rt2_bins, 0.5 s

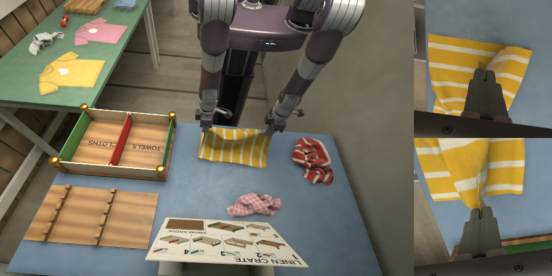R 359 -151 942, -1 0 -100, 100 0 -1, 3. L 353 142 944, -1 0 -100, 100 -1 -1, 2. Base. Camera 877 -158 1644, -56 2 -83, -6 100 6

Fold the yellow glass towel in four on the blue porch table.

0 99 130 95 128 128 128 239 98 130 96 128 128 128 254 128 128 128
